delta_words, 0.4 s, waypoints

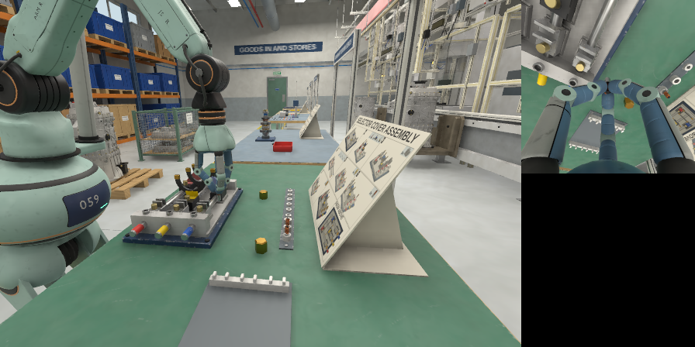R -106 201 551, 1 100 0, 99 -1 -14, 4, tips 0 -10 146, 8 4 146, -10 5 146. Base. Camera 1120, 0 29 96, 100 2 0

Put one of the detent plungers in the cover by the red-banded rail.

R left 154 up 26 near 19 tipleft 1 close 4t500509495i487493492m513493492 B500500500
